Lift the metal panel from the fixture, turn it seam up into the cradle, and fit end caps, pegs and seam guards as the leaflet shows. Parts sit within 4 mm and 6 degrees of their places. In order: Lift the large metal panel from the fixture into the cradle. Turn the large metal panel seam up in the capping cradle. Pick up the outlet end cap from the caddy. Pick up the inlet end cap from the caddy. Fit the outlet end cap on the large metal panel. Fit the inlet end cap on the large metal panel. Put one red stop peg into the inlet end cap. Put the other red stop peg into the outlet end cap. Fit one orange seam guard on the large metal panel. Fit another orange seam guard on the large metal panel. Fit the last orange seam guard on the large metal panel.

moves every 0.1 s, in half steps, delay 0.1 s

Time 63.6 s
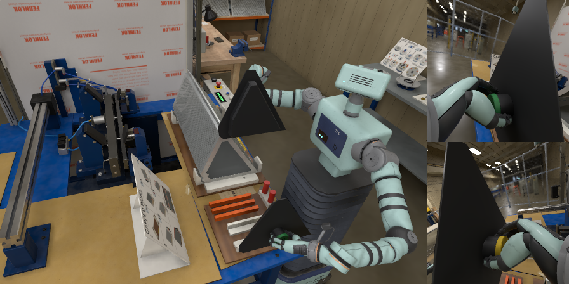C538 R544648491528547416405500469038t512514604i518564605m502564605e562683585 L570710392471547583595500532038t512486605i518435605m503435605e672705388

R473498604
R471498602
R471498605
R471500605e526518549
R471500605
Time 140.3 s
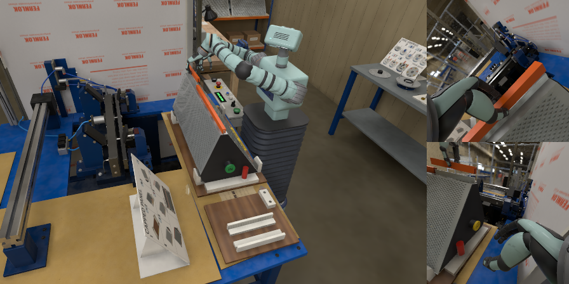C538 R500707713518582446405500468039t512513604i517565605m504566605e577700767 L480675632500600500595500532011t513473604i517449606m503449605e548647580

hold
hold
L500510497501504501500
L499520496504506502500
L502520496
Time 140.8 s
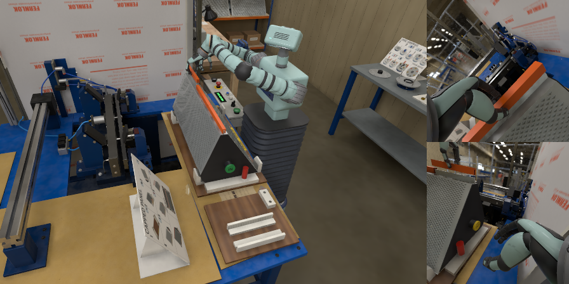C538 R500707713518582446405500468039t512513604i517565605m504566605e577700767 L480677632499600501596500530011t513473604i517449606m503449605e547647579

L503514497
L504506499
hold
hold
hold
L504504499
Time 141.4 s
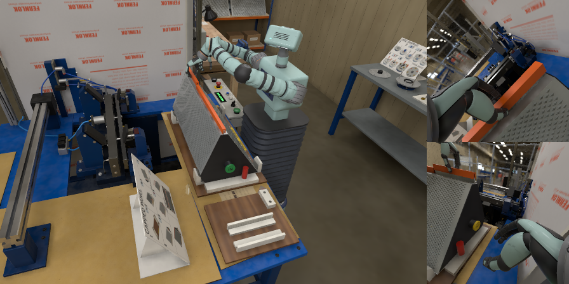C538 R500707713518582446405500468039t512513604i517565605m504566605e577700767 L480680631499600502596500529011t513473604i517449606m503449605e547650577

L504512499
L503514497
L504512499t500490497i500507498m500504499
Lt500497499i500502499m500501499
Lt500501500i500499500m500499500
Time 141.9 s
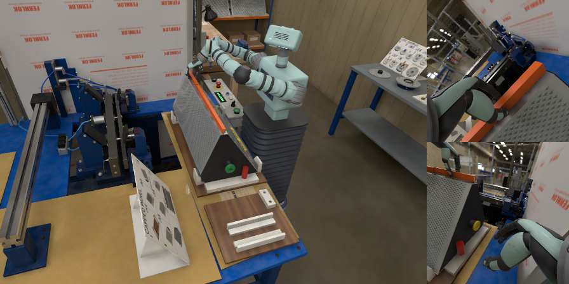C538 R500707713518582446405500468039t512513604i517565605m504566605e577700767 L480684631499600502596500529011t513473604i517449606m503449605e546651576

Lt500501500i500499500m500499500
Lt500502500i500498500m500498500
Lt500502500i500498500m500498500
Lt500505500i500494500m500495500
Lt500504500i500495500
hold
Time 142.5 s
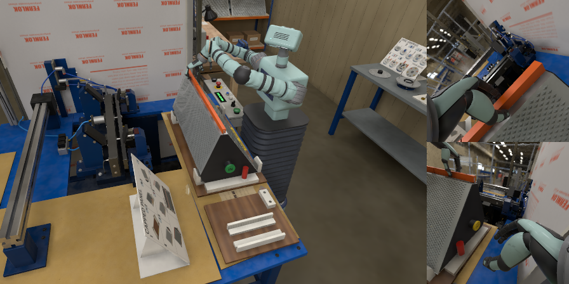C538 R500707713518582446405500468039t512513604i517565605m504566605e577700767 L480684631499600502596500529019t513476604i517445606m503445605e546651576

hold
hold
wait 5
L503480497
L503460497
L509450498
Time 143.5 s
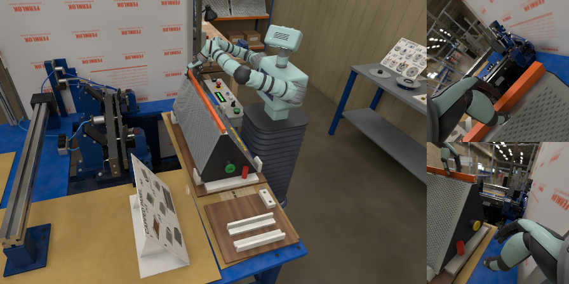C538 R500707713518582446405500468039t512513604i517565605m504566605e577700767 L480682631500600502596500529025t512479604i517441606m503442605e546651577

L516448494
L532448484
L548452475
L555456471
L557460470
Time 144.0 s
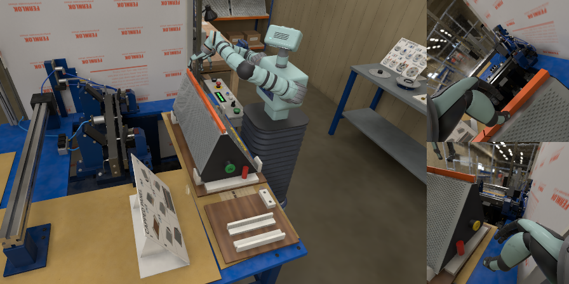C538 R500707713518582446405500468039t512513604i517565605m504566605e577700767 L486669629499600502596500529025t512479604i517441606m503442605e550643573

L546468477
L532478484
L517488492
hold
hold
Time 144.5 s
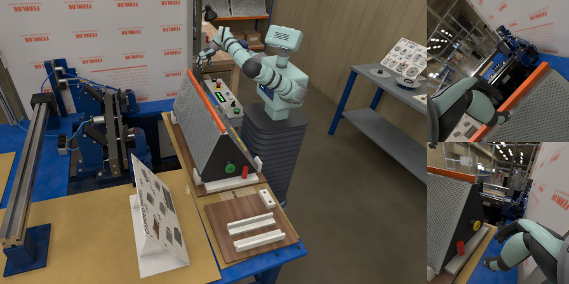C538 R500706713518582446405500468039t512513604i517565605m504566605e577700767 L496663624499600502596500529025t512479604i517441606m503442605e554637565

hold
hold
hold
hold
hold
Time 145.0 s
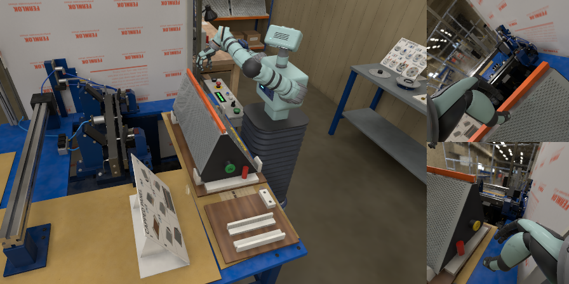C538 R500707713518582446405500468039t512513604i517565605m504566605e577700767 L496663624499600502596500529025t512479604i517441606m503442605e554636565

L504498499
hold
hold
hold
hold
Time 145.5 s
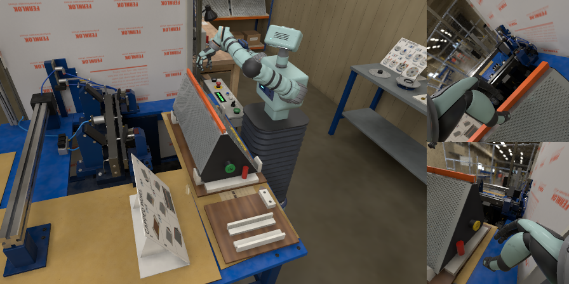C538 R500707713518582446405500468039t512513604i517565605m504566605e577700767 L496663624499600502596500529025t512479604i517441606m503442605e554636565

done
